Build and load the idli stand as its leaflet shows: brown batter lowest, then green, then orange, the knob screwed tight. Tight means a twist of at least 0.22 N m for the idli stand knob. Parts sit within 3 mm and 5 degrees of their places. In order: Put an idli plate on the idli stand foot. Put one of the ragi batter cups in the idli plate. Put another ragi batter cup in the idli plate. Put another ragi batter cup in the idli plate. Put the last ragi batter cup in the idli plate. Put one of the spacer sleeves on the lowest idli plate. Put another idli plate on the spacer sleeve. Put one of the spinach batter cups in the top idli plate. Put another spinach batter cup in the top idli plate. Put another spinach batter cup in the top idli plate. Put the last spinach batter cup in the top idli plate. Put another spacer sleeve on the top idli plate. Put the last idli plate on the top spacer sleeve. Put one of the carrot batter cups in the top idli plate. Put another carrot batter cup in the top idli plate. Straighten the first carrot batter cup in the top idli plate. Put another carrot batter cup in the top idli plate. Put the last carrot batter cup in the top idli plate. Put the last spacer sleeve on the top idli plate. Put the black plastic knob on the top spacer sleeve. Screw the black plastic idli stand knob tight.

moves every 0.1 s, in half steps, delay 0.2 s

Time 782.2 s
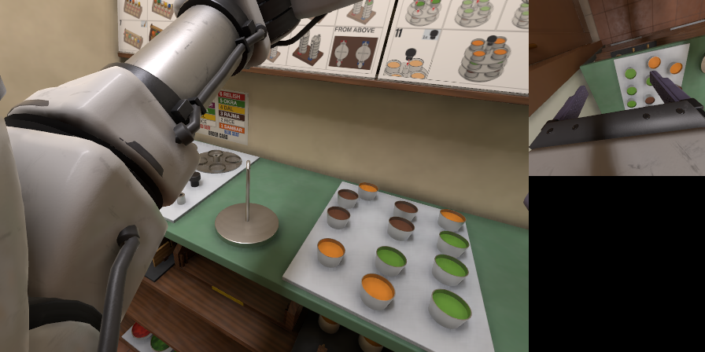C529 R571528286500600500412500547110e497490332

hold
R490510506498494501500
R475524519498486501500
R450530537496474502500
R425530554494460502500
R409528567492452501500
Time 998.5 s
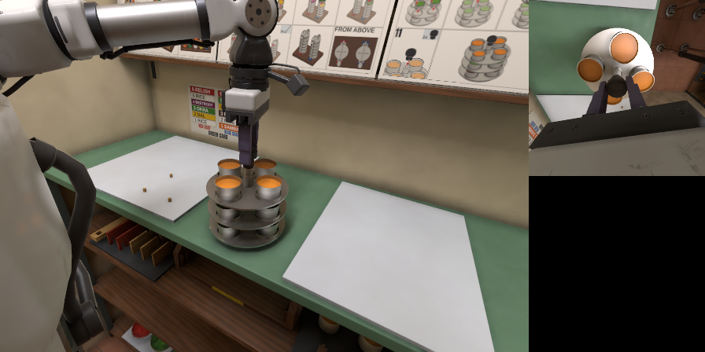C529 R494551359500600500467500405032e414507322

R501500502502616499500e499498498
R501500502502616499500
R501500502502616499500e500502500
R501500502500618500500e498490496
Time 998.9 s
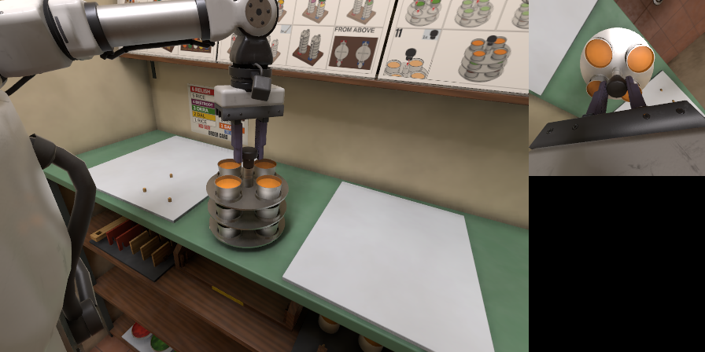C529 R494551359500600500406500465032e414507322

R501500502500618500500
R501500502500612500500
R501498502500594500500
R501498502502570499500
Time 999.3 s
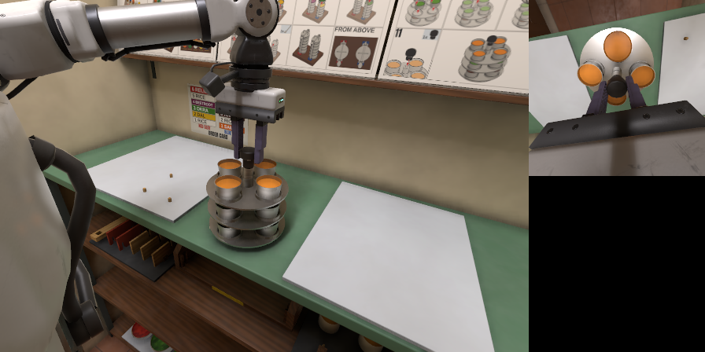C529 R494551359499600500413500550032e414508322

R501498502502538499500
hold
R501498502500502500500
hold
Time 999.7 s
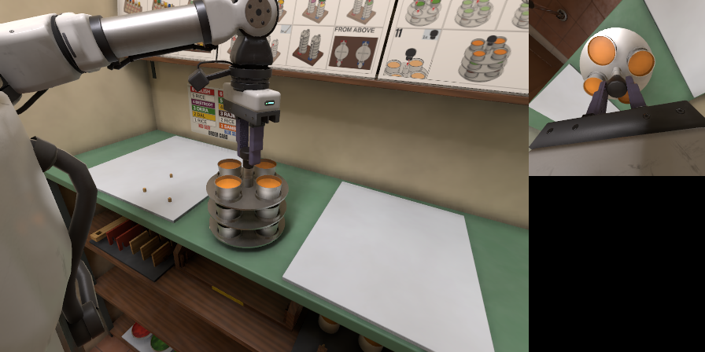C529 R494551359499600500442500582032e414513324

hold
R500500500500500500500
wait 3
R500500500500500500510
hold
hold
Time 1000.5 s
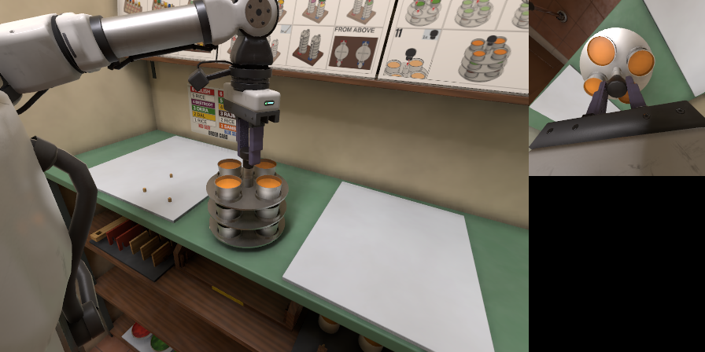C529 R494551359499600500443500582032e414513324

hold
R500500500500498500500
R500500500500476500500
R500500500500450500500
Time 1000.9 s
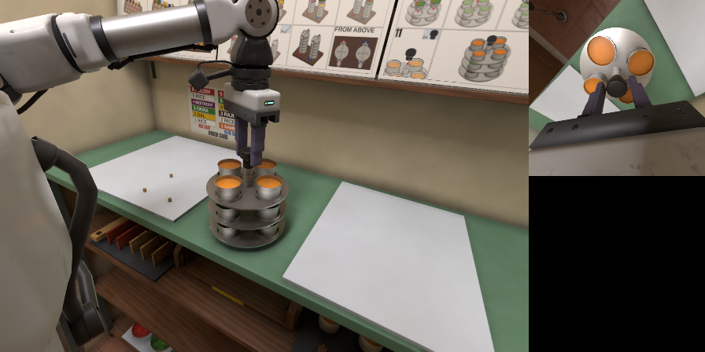C529 R494551359499600500443500582042e414513324

R500498500500422500500
R500498500500398500500
R500500500502386499500
R502500499501384497500
